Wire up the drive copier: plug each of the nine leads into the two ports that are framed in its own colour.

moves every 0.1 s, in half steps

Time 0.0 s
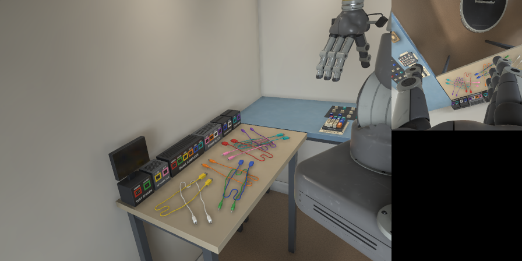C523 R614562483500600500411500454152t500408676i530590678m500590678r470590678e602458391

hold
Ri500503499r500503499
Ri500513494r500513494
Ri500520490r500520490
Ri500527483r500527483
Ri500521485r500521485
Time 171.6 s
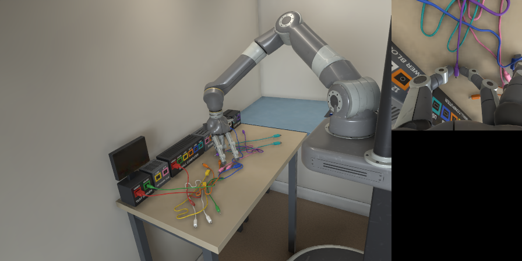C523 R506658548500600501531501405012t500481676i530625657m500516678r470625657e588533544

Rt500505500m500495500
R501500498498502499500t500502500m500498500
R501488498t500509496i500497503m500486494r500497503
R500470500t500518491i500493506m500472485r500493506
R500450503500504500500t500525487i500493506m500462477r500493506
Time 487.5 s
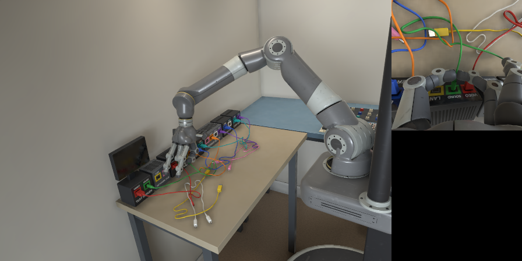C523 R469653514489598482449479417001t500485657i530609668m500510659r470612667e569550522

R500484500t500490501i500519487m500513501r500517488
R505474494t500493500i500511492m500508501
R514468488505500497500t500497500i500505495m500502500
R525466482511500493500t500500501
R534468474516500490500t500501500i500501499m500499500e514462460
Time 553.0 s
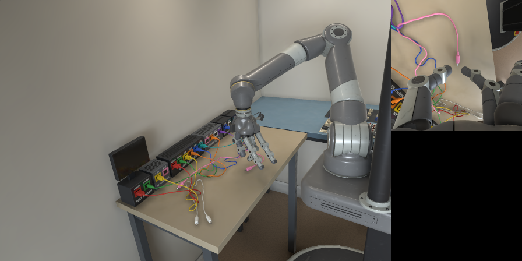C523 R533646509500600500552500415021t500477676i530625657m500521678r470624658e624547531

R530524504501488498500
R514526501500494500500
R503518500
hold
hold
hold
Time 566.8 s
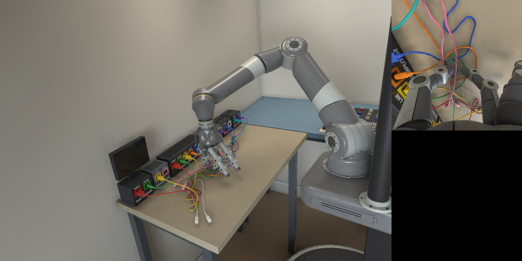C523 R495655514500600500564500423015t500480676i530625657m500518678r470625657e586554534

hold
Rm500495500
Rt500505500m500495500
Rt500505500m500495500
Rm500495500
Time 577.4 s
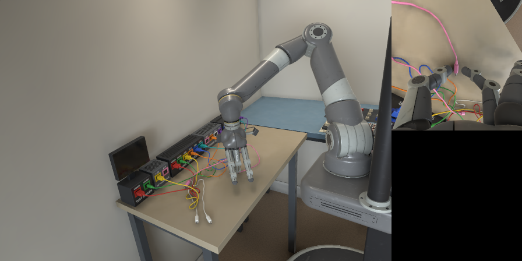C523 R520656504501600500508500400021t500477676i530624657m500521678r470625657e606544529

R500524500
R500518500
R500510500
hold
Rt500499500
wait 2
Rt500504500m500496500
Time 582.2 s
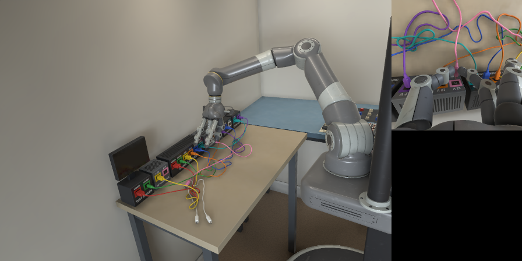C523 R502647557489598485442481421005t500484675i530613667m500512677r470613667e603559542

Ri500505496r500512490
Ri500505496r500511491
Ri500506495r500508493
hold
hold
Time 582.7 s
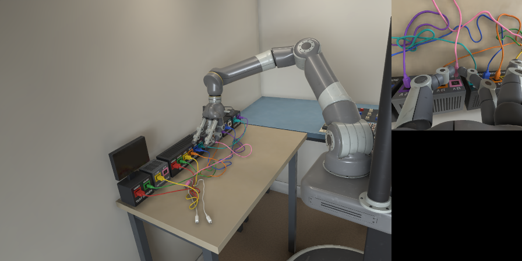C523 R502647557489598485442481421005t500484675i530618663m500512677r470623659e603559542

hold
R493502505
R488504508
R488504508
R491500508
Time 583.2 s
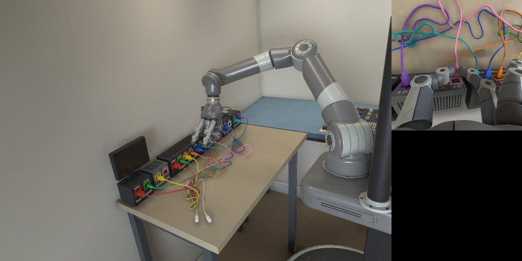C523 R500647559489598485442481421005t500484675i530618663m500512677r470621660e601560542

hold
R499500502
hold
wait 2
R496500502
R493500502
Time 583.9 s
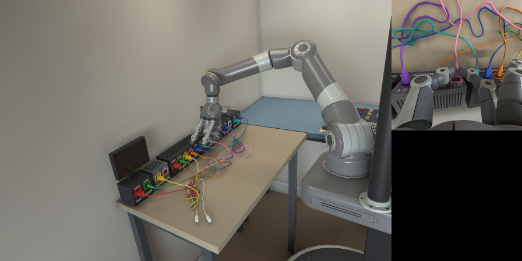C523 R499647559489598485442481421005t500484675i530618663m500512677r470621660e600560542

R495500503
hold
R500500500
hold
hold
R499500502500498500500
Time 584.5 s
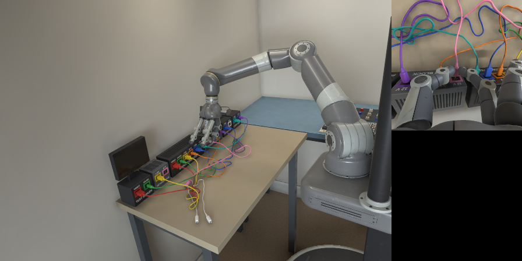C523 R499647560489598485442481421005t500484675i530618663m500512677r470621660e600561542

R495500503e498508506
hold
hold
R499500502
hold
hold
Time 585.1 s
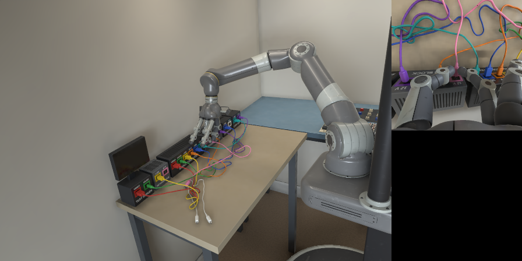C523 R499647560489598484442481421005t500484675i530618663m500512677r470621660e599562543

R496500505
R493500505
R492500507502502501500
R492502507
hold
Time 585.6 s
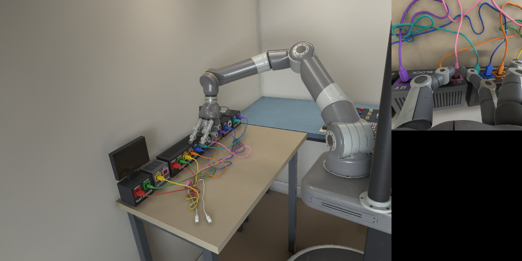C523 R498647560489598484442481421005t500484675i530618663m500512677r470622660e599562543

R493500505
R493500505
hold
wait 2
R499500502t500512495m500481491r500503498
R502498501t500501500i500501500m500499500r500501500
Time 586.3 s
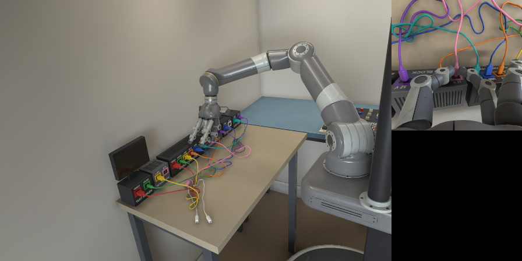C523 R498647560489598485442481421005t500484675i530618663m500512677r470622659e599562543

R502498501t500498500m500501500
R503498500500498500500t500497500m500502500r500499501
R509502492501494498500i500500501m500502499
R515508484505492497500t500498500i500498502
R517510483507490495500t500497500i500499501
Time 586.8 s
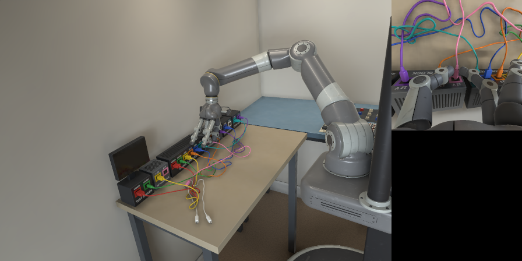C523 R500648559490599486445483418011t500481675i530619662m500515677r470622659e600560542

R515508484504490495500
R510504490i500502499m500502500
Rt500500501i500504496m500503501r500501499
Rt500500501i500505495r500502498
Rm500502501
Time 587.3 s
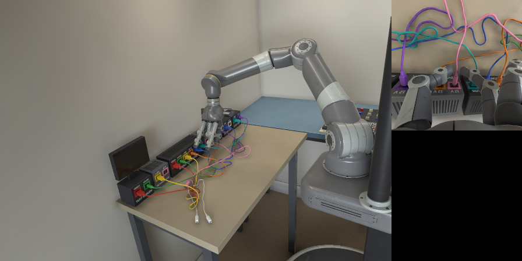C523 R502649557493599488448486416016t500479676i530618663m500518678r470622660e601559541

Ri500507494m500500501r500503497
Rt500504500m500496500
Rm500495500
Rt500505500m500495500
Rt500505500m500495500
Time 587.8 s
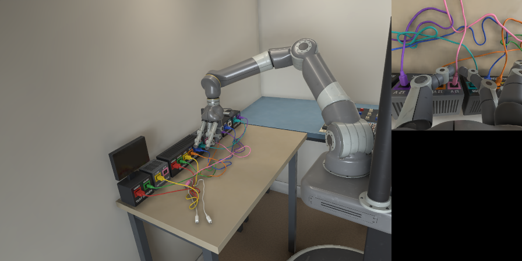C523 R502649557493599488448486416007t500483676i530624658m500514678r470621660e601559541

Rt500504500m500495500
Rt500505500m500495500
Rt500505500m500495500
Rt500505500m500494500
Rt500506499m500493499
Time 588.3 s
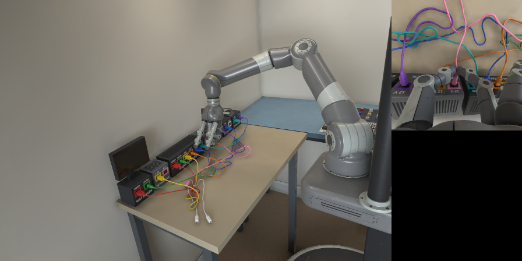C523 R502649557493599488448486416001t500486677i530624658m500510680r470621660e601559541

Rt500508497m500489495r500503497
Rt500518492i500497502m500474487r500499500
Rt500526486i500493506m500462477r500496503
Rt500527485i500491507m500461475r500494505
Ri500493505r500495504
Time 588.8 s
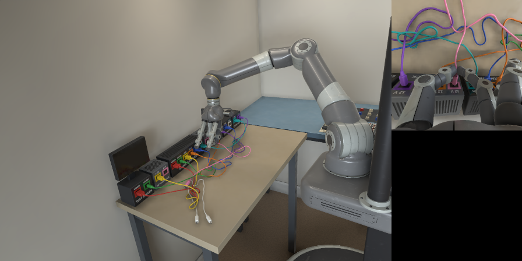C523 R502649557493599488448486416000t500488676i530613667m500509679r470613667e601559541

Ri500495504r500496503
Rt500526486i500498501
Rr500497502
Ri500499500
Ri500495503
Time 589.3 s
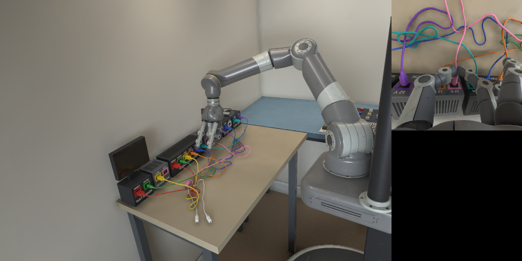C523 R502649557493599488448486416000t500488676i530608670m500509679r470608670e601559541

Ri500493504r500499500
Rr500499501
R497498500i500496502r500497502
R496498502i500497502r500496502
R493500505i500497501r500499501
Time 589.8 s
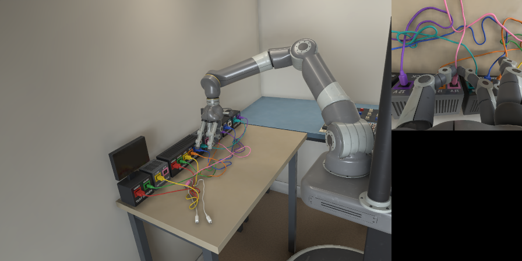C523 R502649557493599487448486416000t500488676i530600674m500509679r470604672e600559541

R492500507r500499500
R491500508r500498501
R488498508i500497501m500465478r500499500
R488498508i500496501r500497501
Rt500524487i500497501r500497502
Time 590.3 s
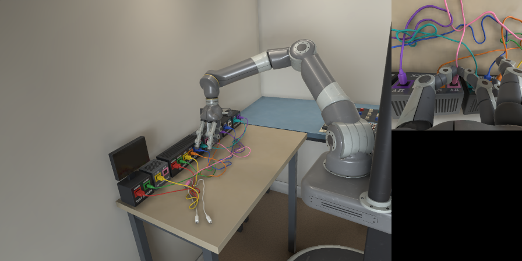C523 R501649557493599487448485416000t500490676i530595676m500506678r470602673e599560542

Rr500495502
R491498508
R491498511r500498501
R491500511r500497501
R491502511
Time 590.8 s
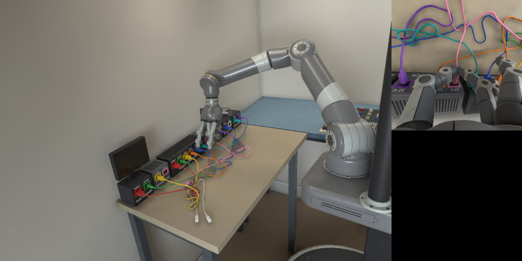C523 R501649558493599487448485416000t500490676i530595676m500506678r470596676e599560542

R491504508
hold
R491498505
R489496507
R491496508
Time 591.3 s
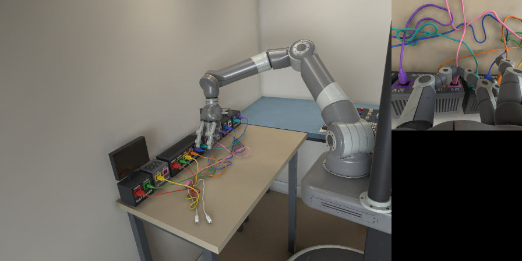C523 R501649558493599487448485416000t500489676i530595676m500506678r470595676e598560542

hold
R491500508
hold
hold
hold
R497498503i500501500m500466479
